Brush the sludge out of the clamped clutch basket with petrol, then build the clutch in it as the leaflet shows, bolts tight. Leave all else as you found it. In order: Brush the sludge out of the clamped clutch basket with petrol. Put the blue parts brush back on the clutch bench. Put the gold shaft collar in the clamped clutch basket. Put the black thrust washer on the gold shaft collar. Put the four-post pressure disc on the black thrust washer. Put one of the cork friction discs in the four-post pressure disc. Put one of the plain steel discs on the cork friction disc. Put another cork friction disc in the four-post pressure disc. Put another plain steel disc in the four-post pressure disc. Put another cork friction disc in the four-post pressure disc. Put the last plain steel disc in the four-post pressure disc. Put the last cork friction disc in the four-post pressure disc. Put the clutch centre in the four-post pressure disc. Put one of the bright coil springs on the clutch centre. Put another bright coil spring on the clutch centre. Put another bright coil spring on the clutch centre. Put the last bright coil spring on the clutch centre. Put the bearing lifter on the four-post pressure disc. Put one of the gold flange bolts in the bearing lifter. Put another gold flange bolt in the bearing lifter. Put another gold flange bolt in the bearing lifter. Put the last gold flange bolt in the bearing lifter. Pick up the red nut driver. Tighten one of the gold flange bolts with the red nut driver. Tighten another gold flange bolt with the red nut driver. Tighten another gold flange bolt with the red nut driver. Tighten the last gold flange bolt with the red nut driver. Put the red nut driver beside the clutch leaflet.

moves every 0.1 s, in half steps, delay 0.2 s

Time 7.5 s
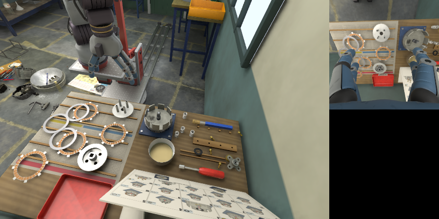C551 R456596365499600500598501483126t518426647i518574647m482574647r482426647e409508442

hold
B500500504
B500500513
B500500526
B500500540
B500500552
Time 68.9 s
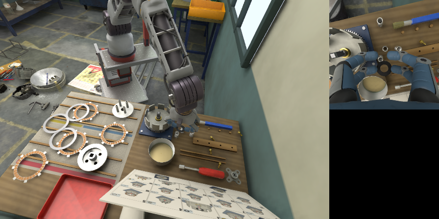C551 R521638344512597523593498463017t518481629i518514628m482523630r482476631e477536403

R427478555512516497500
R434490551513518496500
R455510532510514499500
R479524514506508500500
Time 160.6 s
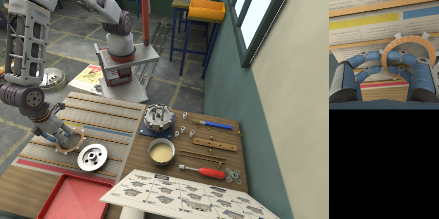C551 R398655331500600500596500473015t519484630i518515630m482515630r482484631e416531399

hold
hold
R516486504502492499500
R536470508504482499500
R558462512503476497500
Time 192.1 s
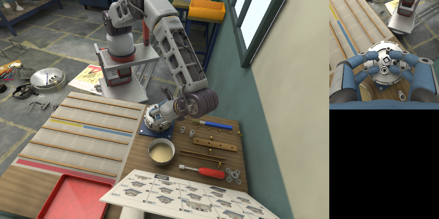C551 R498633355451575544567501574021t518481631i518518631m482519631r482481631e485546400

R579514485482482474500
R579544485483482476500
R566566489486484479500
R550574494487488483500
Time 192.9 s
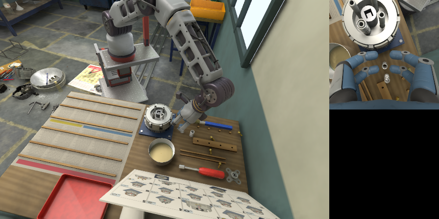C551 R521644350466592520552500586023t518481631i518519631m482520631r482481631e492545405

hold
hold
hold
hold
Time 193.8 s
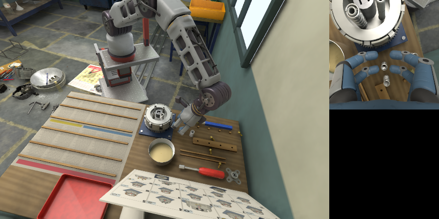C551 R522648350467593519550500586023t518481631i518519631m482520631r482481631e493546404

R501516502
R500506500
hold
hold
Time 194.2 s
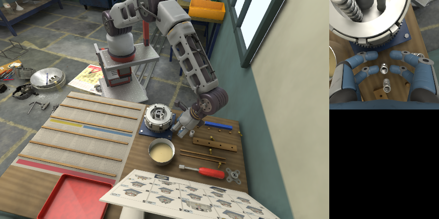C551 R522654350468593519550499586023t518481631i518519631m482520631r482481631e493549403

Rt500502500i500498500m500498500r500502500
Rt500506500i500495500m500495500r500505500
Ri500495500m500495500
Ri500495500m500495500r500505500
Rt500500499i500499500m500499500r500501500
Ri500497498m500496498r500503498
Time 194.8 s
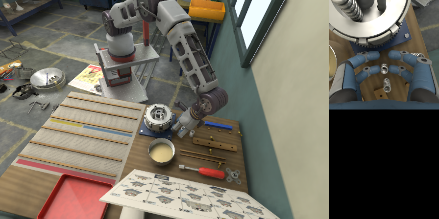C551 R522654350468593519550499586015t518485631i518516631m482516631r482484631e493549403

Rt500501498i500495496m500493496r500506496
Rt500503498i500493496m500491495r500508495
Rr500508496
hold
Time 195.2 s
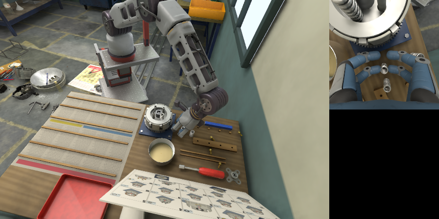C551 R522654350468593519550499586012t518486630i518513630m482515631r482485631e493549403

hold
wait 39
R500498500
R500490500
R500480500
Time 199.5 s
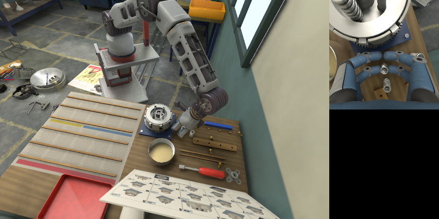C551 R522654350468593519550499586002t518489628i518507627m482515630r482485630e493549403

R500476500
R500480500
R500488500
hold
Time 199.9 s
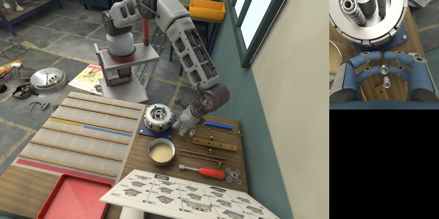C551 R522650350468593519550499586002t518489628i518507627m482515630r482485630e493547404

hold
hold
R498476501
R493448504500502500500
R482426509498504501500
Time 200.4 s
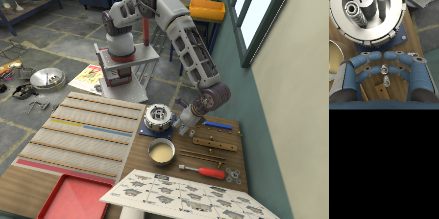C551 R522649350468593519550499586002t518489628i518507627m482515630r482485630e492547404

R469418513501504502500
R452416522501506502500
R438426529501508504500
R425440535501508504500
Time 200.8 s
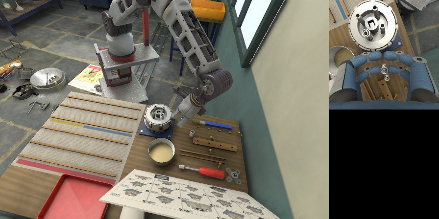C551 R518635351468593519552500585002t518489628i518507627m482515630r482485630e488537408

R418458539501508504500
R414478542501510504500
R420500540501510504500
R445520527501506502500
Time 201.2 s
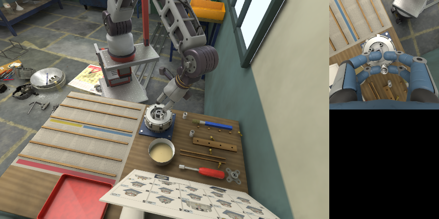C551 R502622359467592521557501582002t518489628i518507627m482515630r482485630e477522416

R474528512501504502500
R492524502
R498510501
R498504501
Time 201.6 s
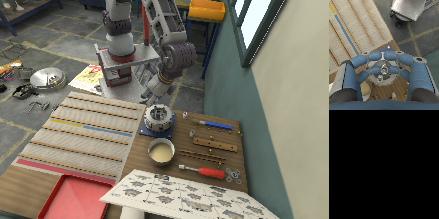C551 R490624365467591524561502579002t518489628i518507627m482515630r482485630e471517419

hold
R500500500
hold
hold
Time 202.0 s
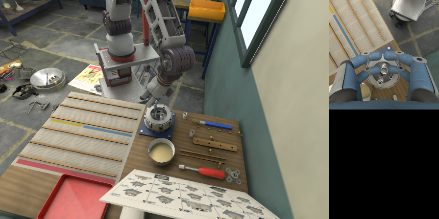C551 R490626365467591524562502579002t518489628i518507627m482515630r482485630e471517419

R501508498501500502500
R503516495
R503526497502500501500
R502532499
R500538500
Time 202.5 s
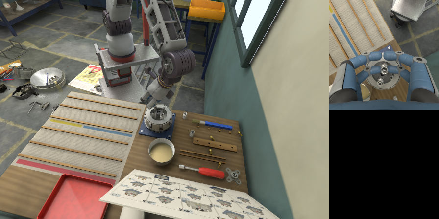C551 R490628365466591524562502579002t518489628i518507627m482514630r482485630e472519417

R500534500
R500522500
hold
hold
